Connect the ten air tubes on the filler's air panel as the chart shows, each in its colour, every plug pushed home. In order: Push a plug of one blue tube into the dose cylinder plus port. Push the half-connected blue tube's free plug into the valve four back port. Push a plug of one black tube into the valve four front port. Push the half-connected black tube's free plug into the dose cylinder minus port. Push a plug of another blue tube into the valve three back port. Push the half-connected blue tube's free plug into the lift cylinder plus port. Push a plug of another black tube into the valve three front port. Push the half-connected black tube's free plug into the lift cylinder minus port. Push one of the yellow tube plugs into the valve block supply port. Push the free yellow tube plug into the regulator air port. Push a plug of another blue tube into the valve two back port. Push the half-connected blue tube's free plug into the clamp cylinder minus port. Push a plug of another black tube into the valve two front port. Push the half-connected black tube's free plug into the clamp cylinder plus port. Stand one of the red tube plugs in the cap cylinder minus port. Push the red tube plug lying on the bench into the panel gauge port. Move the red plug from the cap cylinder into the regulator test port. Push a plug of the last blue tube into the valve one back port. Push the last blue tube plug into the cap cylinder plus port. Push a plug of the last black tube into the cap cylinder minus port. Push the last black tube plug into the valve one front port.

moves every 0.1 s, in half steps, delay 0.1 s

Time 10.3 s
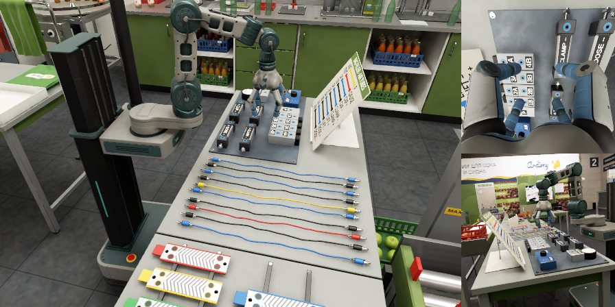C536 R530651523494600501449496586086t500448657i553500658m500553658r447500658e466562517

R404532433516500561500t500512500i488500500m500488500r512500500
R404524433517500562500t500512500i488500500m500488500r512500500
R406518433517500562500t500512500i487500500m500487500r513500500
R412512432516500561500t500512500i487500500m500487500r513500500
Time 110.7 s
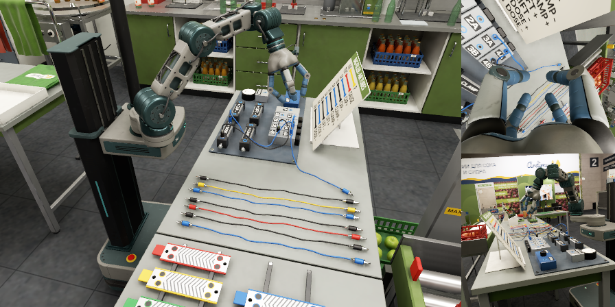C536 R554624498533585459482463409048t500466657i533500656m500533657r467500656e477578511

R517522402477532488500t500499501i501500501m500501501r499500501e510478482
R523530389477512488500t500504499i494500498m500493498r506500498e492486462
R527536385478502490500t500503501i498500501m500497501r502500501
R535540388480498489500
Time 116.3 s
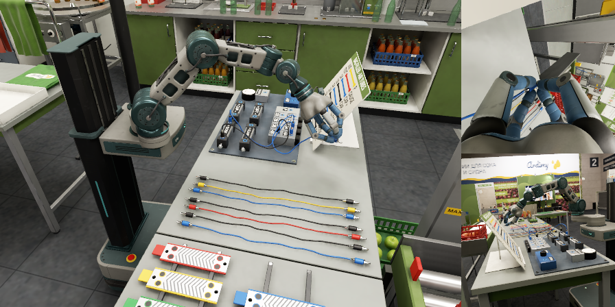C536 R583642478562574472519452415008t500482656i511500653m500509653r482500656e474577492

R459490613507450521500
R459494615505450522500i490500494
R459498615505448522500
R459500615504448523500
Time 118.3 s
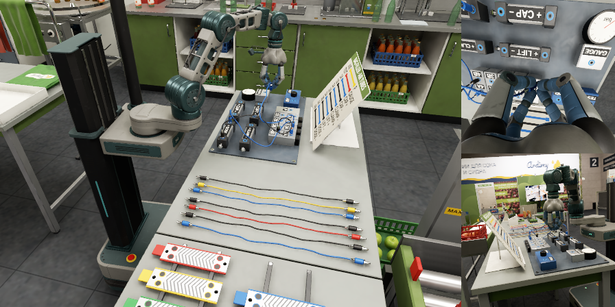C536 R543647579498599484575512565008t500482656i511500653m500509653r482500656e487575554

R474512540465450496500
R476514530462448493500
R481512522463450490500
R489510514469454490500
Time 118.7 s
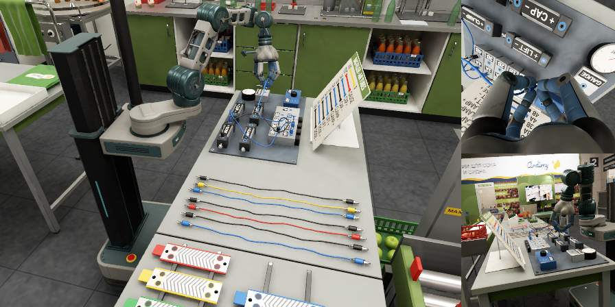C536 R538649586511592464548527584008t500482656i511500653m500509653r482500656e480576576

R494510507473464488500
R496512502477478488500
R496510502482488488500
R500506500489496494500t500508496i495500497m500495497r512500494
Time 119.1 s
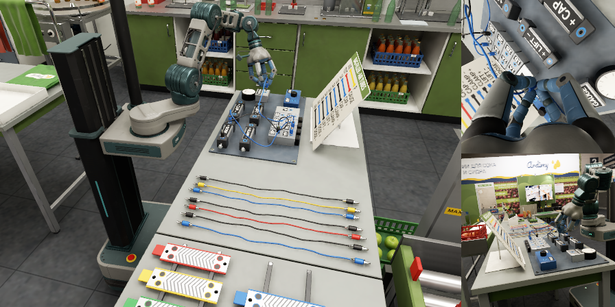C536 R537651588528583452531539587008t500482656i511500653m500509653r482500656e475576580

Rt500504498i501500500m500501500r505500497
hold
hold
hold
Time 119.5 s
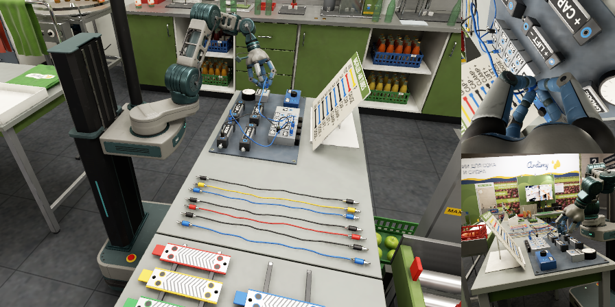C536 R538651587529581450531542585011t500481657i513500654m500511653r481500656e475577582

hold
hold
hold
hold
hold
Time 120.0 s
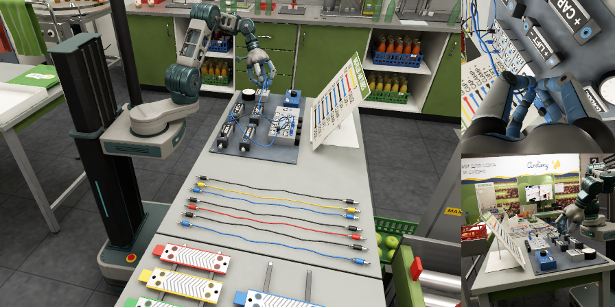C536 R538651588529581450531542585011t500481657i513500654m500511653r481500656e475577582

R497500497
R480510489
R462522480i498500499m500498499r507500497
R464536479502500499500t500506497i497500498m500497498r508500496
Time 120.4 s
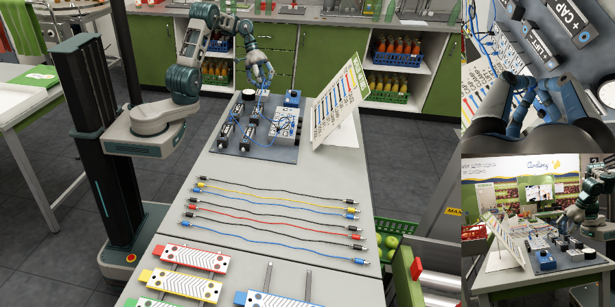C536 R534654585530581449531542585011t500481657i513500654m500511653r481500656e473575578

R476546485t500508496i494500497m500495497r511500495
R488544492t500509495i492500496m500493496r513500494
R495534498t500510495i491500495m500491495r515500493
R498522501t500512494i489500494m500490494r517500491
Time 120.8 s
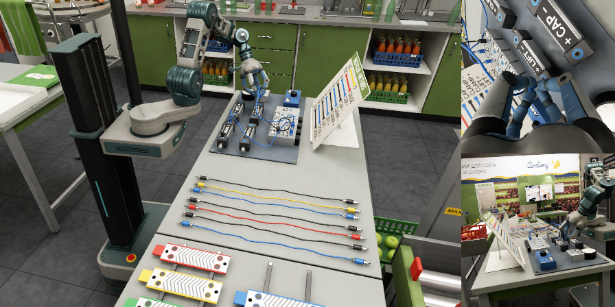C536 R530663583530581450531541586009t500482656i511500653m500509652r482500655e473574576

R500512500t500507497i496500498m500496499r510500496
R499508498t500504499i499500500m500500501r506500498
R499506498
R500504500t500505498i499500499r507500497
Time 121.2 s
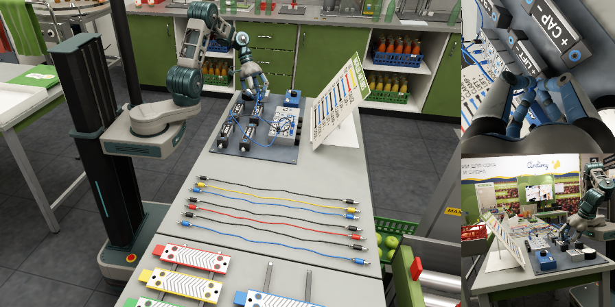C536 R530665583530581450531541586011t500481657i512500654m500510654r481500656e473575576

R500504500
R502506499
R502506499
hold
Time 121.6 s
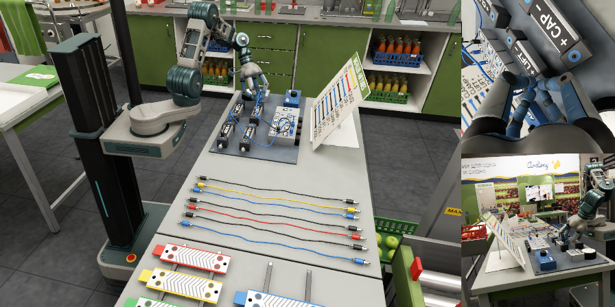C536 R530666583530581450531541586010t500481657i513500654m500510654r481500656e474575576

Rt500507497i496500498m500496498r509500496
R500502500t500508496i493500497m500494496r512500494
Rt500510495i491500495m500492495r514500493
Rt500513493i487500492m500487492r519500490
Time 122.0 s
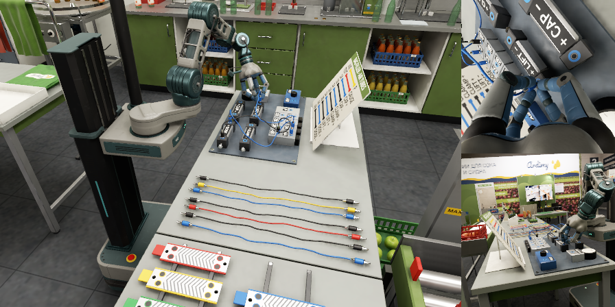C536 R530666583530581450531541586009t500482656i511500653m500509653r482500656e474575576

R500504500t500520489i478500485m500479485r528500482
R500508500t500520488i477500484m500478484r529500481
R500510500r529500481
R502510499503498501500
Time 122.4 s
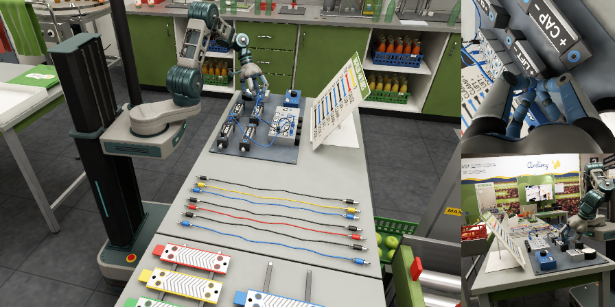C536 R530667583530581450531541586006t500483655i510500652m500507652r483500655e474575577

R502504499512498508500
R503500497524500514500t500515492i483500489m500484489r522500487
R505496496530500517500t500505498i494500497m500494497r508500497
R503492497530500517500t500499500i501500500m500501500r499500500e511476423
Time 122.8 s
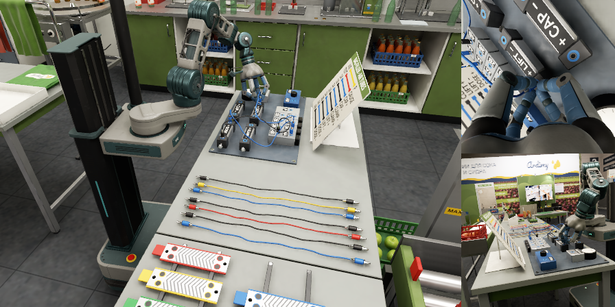C536 R530667583524589462528531591007t500482656i510500653m500508652r482500655e475571567

R503490497528500518500
R504490494527500516500
R502490495517500510500
hold
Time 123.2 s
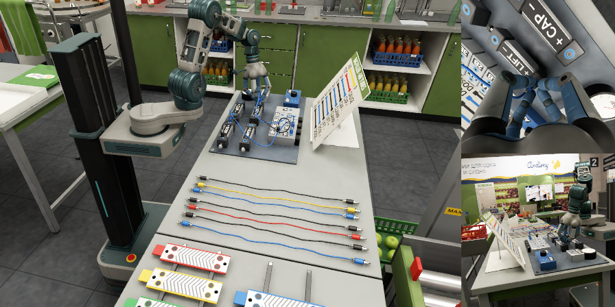C536 R530665583514596477525519595011t500480656i513500653m500510653r480500656e477568555

hold
Rt500502501i503500504m500506504r497500501
hold
hold
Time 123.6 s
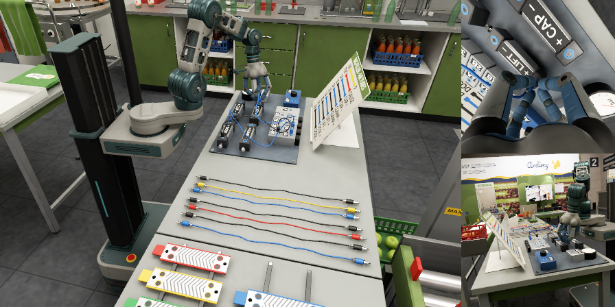C536 R530665583514597478525518595014t500481657i515500656m500513655r478500656e477568555

Rt500502498i498500498m500498499r505500498
R502500499t500511494i484500490m500484491r518500491
Rt500518489i473500481m500473482r530500483
Rt500520488i474500481m500473481r531500480
